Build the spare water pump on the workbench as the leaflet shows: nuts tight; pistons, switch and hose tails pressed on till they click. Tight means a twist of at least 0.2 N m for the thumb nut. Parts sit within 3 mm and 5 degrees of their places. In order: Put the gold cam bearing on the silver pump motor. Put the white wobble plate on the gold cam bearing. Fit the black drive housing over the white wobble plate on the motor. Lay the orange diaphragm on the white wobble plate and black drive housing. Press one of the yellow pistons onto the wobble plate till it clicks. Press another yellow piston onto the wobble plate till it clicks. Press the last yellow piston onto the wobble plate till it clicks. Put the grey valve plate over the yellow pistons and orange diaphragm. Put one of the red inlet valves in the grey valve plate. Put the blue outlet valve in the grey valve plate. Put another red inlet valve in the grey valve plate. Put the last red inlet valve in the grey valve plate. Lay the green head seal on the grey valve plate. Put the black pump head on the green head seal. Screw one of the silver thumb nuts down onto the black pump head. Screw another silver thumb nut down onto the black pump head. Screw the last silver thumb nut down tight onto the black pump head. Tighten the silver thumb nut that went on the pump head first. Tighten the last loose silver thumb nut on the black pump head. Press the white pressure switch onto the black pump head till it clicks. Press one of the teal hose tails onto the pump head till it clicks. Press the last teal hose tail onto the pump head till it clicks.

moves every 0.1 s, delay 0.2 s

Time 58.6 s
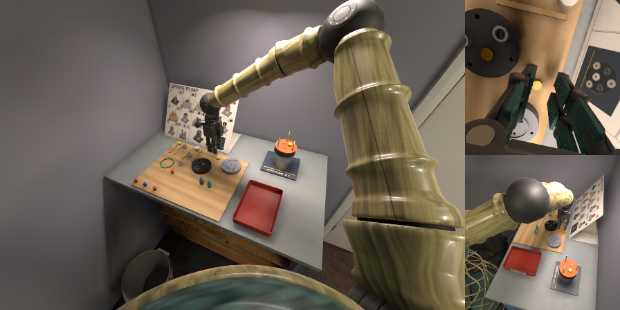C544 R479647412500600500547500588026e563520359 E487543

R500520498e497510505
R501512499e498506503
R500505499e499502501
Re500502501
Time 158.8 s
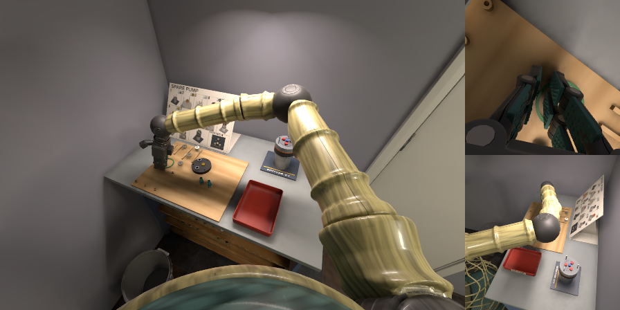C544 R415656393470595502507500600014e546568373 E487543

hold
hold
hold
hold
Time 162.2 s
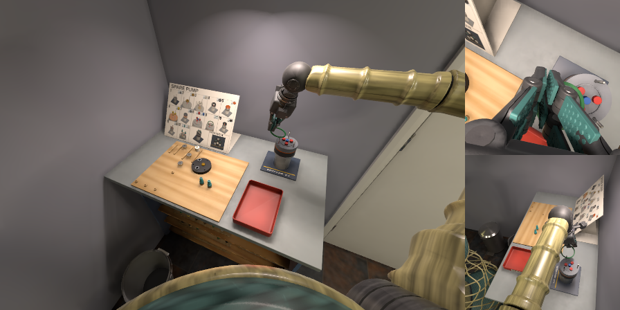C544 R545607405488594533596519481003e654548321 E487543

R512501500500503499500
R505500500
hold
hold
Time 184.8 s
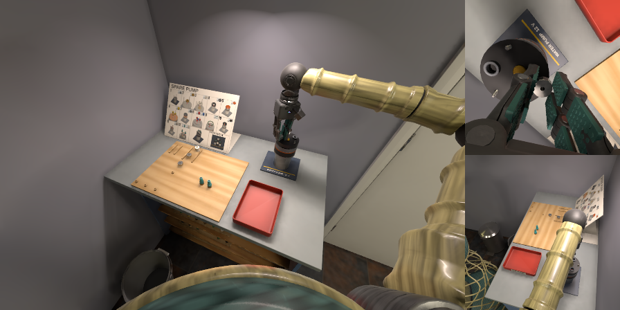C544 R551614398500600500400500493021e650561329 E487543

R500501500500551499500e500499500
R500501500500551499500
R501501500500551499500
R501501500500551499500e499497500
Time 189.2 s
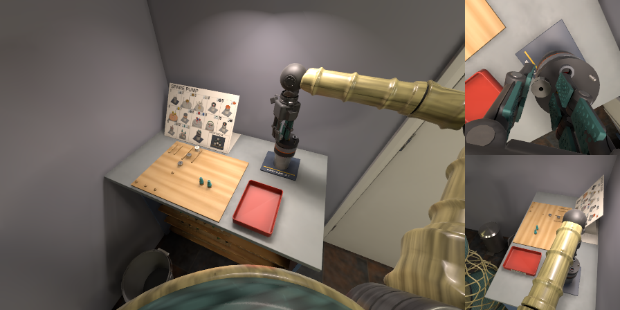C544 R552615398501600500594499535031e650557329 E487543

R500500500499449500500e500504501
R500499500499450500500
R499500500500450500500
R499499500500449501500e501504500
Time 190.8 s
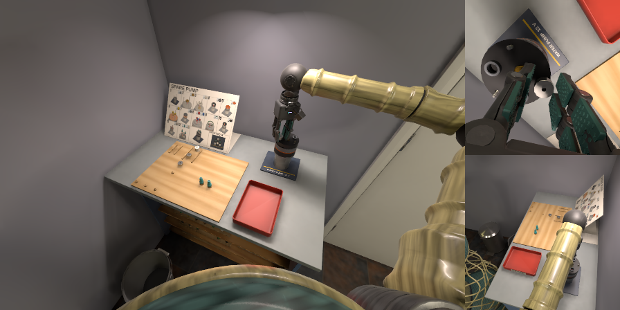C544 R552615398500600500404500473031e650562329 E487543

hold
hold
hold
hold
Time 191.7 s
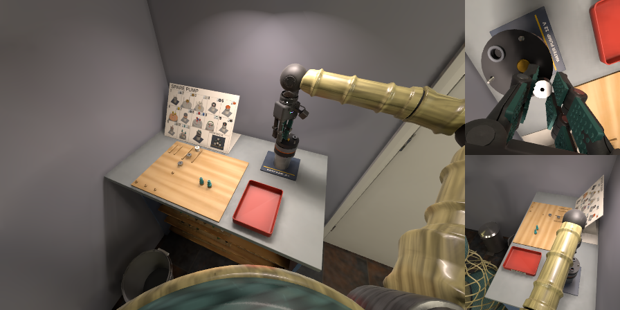C544 R551615398500600500409500459022e650562330 E487543

R501499500500552499500
R501499500500552499500e499497500
R501499500500551499500
R501499500500551499500e500500500
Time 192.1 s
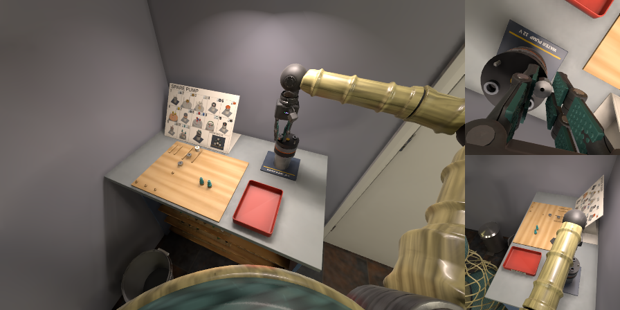C544 R551615398500600500405500531022e650561329 E487543

R501499500500552499500
R501499500500553499500
R501499500500552499500e498496501
R501499500499552499500
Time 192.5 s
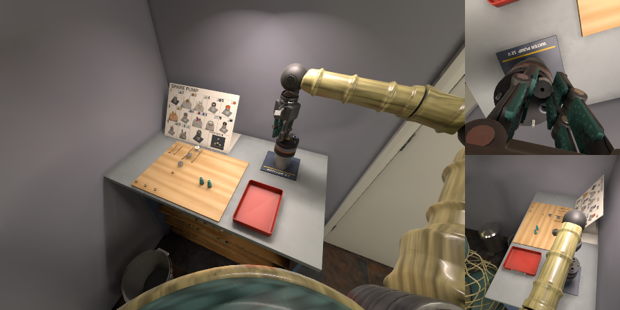C544 R551615398499600500452500588022e650560329 E487543

R501499500499551499500e499499501
R501499500500551499500
R501499499500552499500
R501499499500552499500e499497500
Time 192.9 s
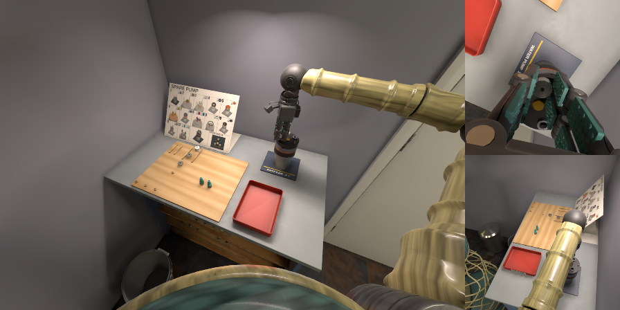C544 R551615398500600500526500597022e650559329 E487543

R501499499500552499500
R501499499500552499500
R501499499499551499500e498496501
R500499499499551499500
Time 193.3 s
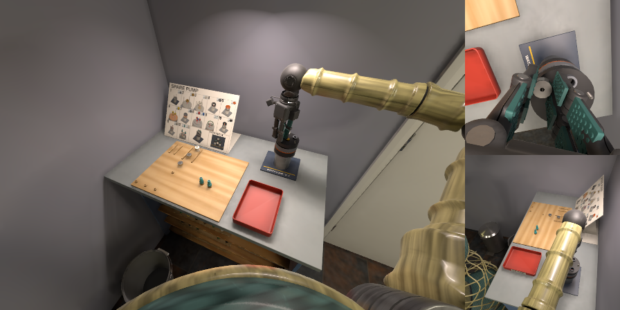C544 R551615398500600500586500551022e650558328 E487543

R500499499500552499500e499499501
R500499499500552499500
R500499499500551499500
R500499499500551499500e499497500
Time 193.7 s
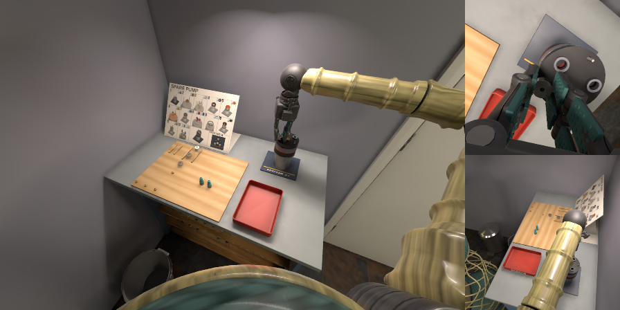C544 R551615398500600500597500477022e650557328 E487543

R500499500500551499500
R500499500500551500500e499497500
R500499500500551500500
R500499500500544500500e499497500
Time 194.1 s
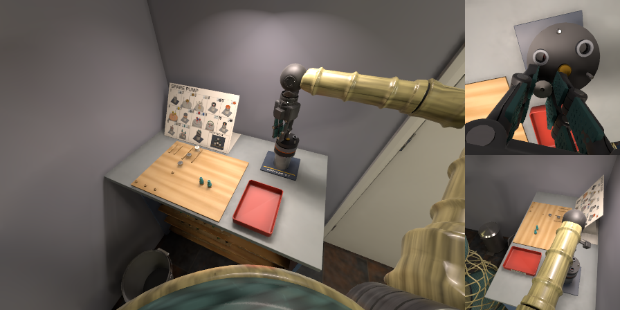C544 R551615398500600500554500416022e649555328 E487543

R500499500500534500510
R500499500500521500500
R500499500500509500500
hold
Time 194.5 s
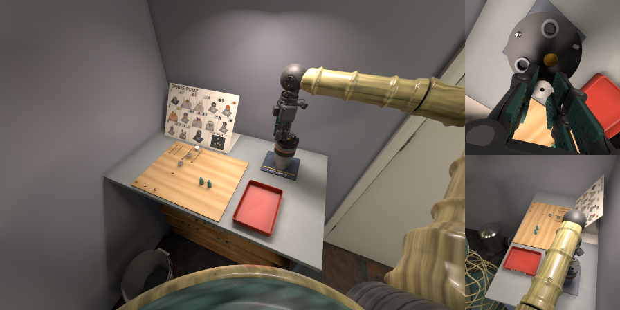C544 R551615398500600500492500400022e649554328 E487543

hold
hold
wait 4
R499500499500487500500e499504502
R499500499500472500500
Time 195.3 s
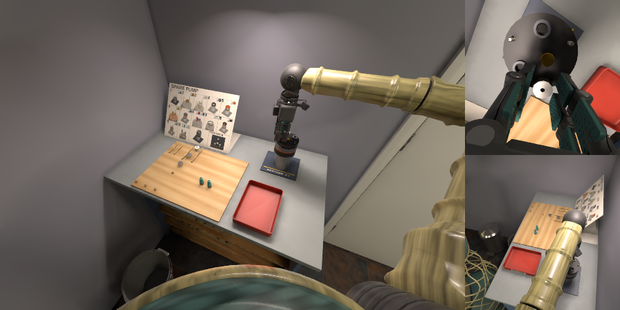C544 R552615398500600500485500401032e649553328 E487543

R499500500500460500500
R499499500500453500500e500504501
R499499500500450500500
R500500500500449500500
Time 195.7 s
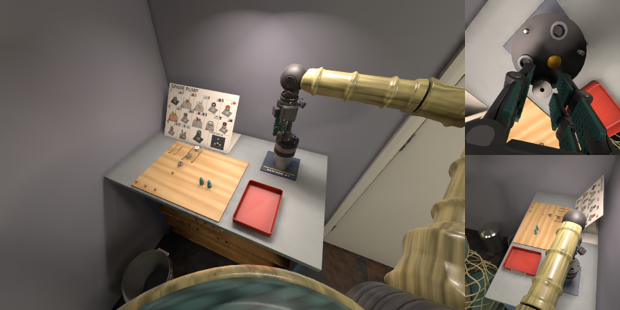C544 R551615398500600500521500402032e649554328 E487543

R500500499500449500500e500503501
R499499499500450500500
R499500500500449500500e500504501
R499499500500449500500
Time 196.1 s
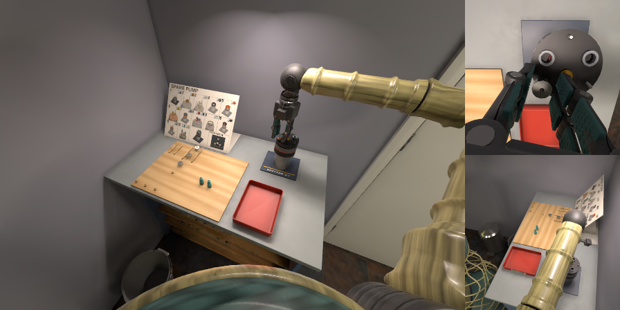C544 R551615398500600500582500443032e649556328 E487543

R499500499500449500500e500505501
R500499499500449500500
R500500499500449500500e500504501
R499499500500449500500
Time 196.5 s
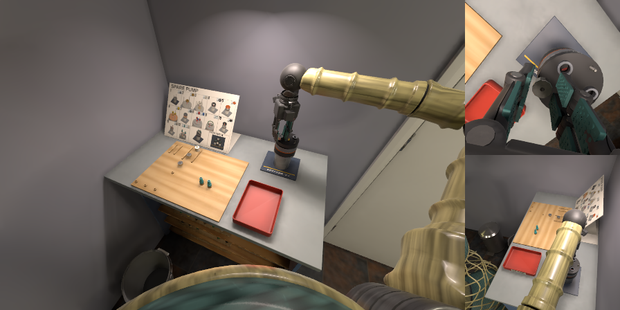C544 R551615398500600500599500516032e650557329 E487543

R499500500500449500500e500504501
R499500500500449500500
R500500500500449500500
R500499500500449500500e500504501
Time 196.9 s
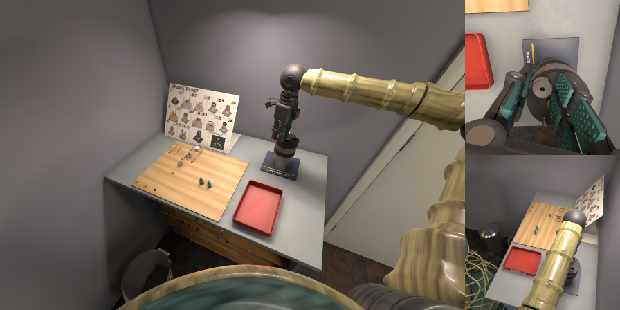C544 R551615398500600500560500580032e650559329 E487543

R499499499500450500500
R499500499500450500500
R500500500500449500500e501504500
R500500500500448500500
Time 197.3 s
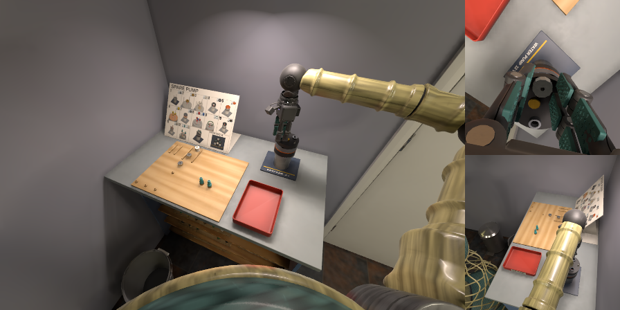C544 R551615398500600500488500599032e650560329 E487543

R499500500500449500500
R499499499500450500500e501504500
R499499499500450500500
R500500499499449500500
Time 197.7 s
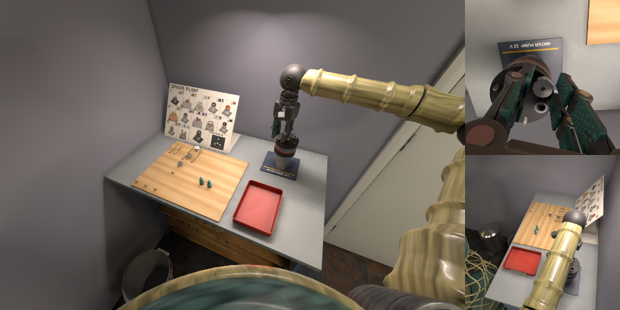C544 R551615398501600500422500563032e650560329 E487543

R499499500499448500500e500503501
R499499500500449501500
R499500500500456501500
R500500499500466500481
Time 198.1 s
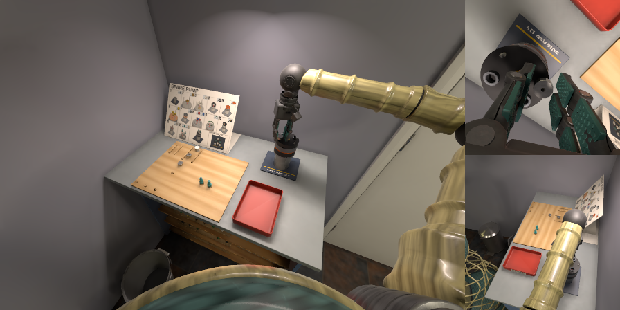C544 R551615398501600500400501492032e650562330 E487543

R499500499500479500500
R499499500500491500500e501504500
hold
hold
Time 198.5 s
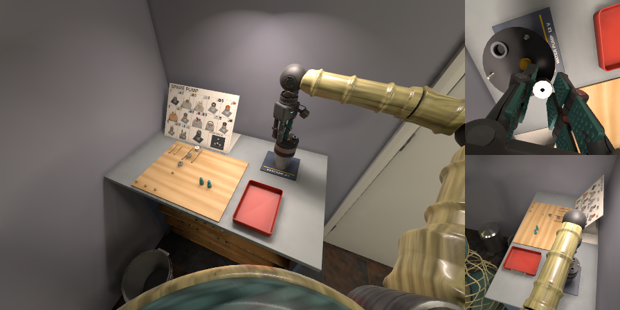C544 R551615398500600500418500443022e650562329 E487543

hold
R499499500500514500500
R499499500500529500500
R500499500500540500500e499497500
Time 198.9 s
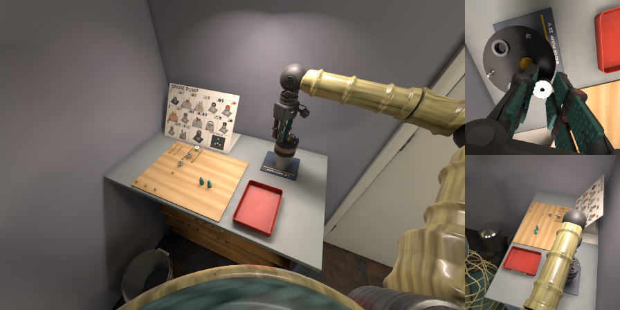C544 R551615398500600500419500442022e650563330 E487543

R500499500500547499500
R500499500500550499500e500499500
R500499500501551499500
R500499500501551499500
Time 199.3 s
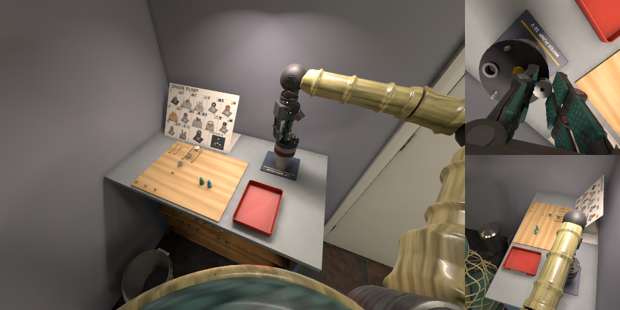C544 R551615398500600499400500494022e650562329 E487543

R500499500500551499500e500499500
R500499500500551499500
R500499500500551499500
R500499500500551499500e499496500
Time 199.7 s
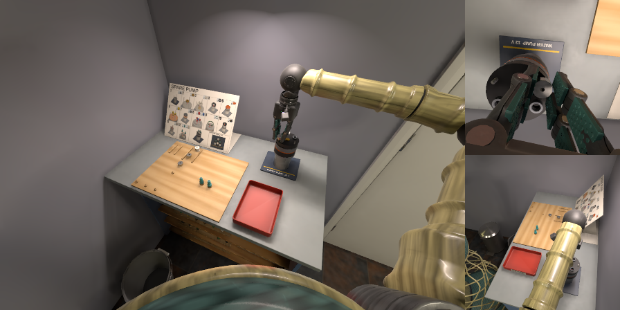C544 R551615398500600500423500564022e650561329 E487543

R500499500500551499500
R500499500500551499500e499499501
R500499500500551499500
R500499500500551499500
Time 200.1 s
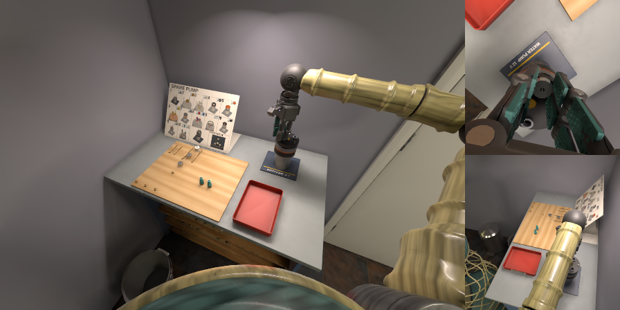C544 R551615398500600500489500599022e650559329 E487543

R500499500500551499500e499496500
R500499499500551499500
R500499499500551500500e499498500
R500499499500551500500
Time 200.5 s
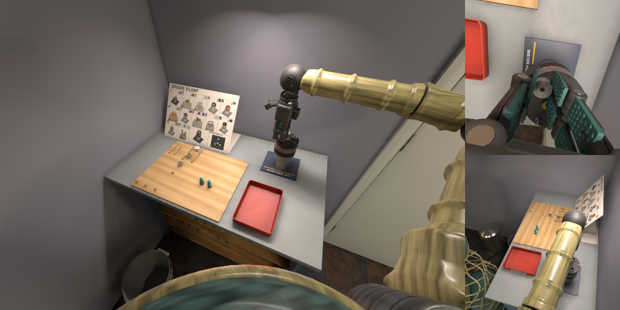C544 R551615398500600500561500579022e650558329 E487543

R500499499500552499500e500499500
R500499499500551499500
R500499499500551500500
R500499499500551500500e499497500
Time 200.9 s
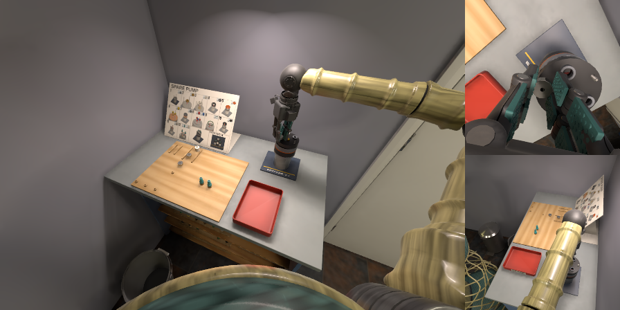C544 R551615398500600500599500514022e650557329 E487543

R500499499500551500500
R500499499500551500500e499497500
R499499499500551499500
R499499499500551499500e499496500
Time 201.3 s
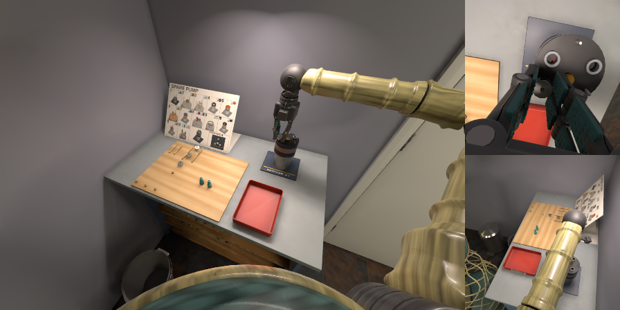C544 R551615398500600500582500442022e650556328 E487543

R499499500500552500500
R500499500500544500500e499498500
R500499500500534500510
R500499500500521500500
